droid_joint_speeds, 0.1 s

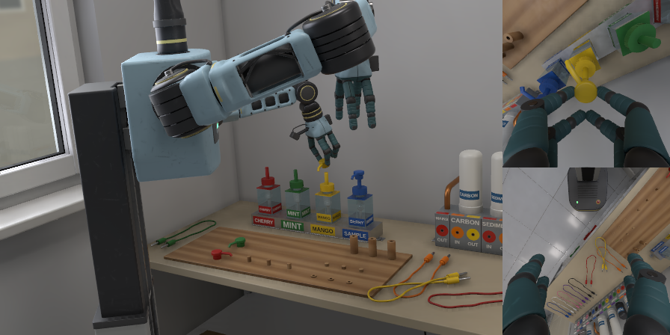R joints 109 21 -88 98 109 -96 -12, 411 -17 1257, 0 0 -100, 0 100 0, 112, tips 19 -66 131, 19 66 131, -19 66 131, -19 -66 131. L joints -1 63 10 88 59 -80 -78, 462 564 1038, 29 9 -95, -31 95 -1, 25, tips 19 20 130, 19 -22 131, -19 -8 126, -19 6 126. Torso joints 858. Base. Camera 112 -1282 1482, 6 97 -24, 99 -8 -8

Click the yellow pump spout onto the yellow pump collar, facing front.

[0.00, 0.00, 0.00, 0.00, 0.00, 0.00, 0.00, 0.00, 0.000, 0.000, 0.000, 0.000, 0.000, 0.000, 0.000, 0.000, 0.000, 0.000, 0.000, 0.000, -0.01, -0.03, -0.03, -0.03, -0.02, 0.06, -0.01, 0.90, 0.000, 0.000, 0.000, 0.000, 0.000, 0.000, 0.000, 0.000, 0.000, 0.000, 0.000, 0.000, 0.000, 0.000, 0.000, 0.00]
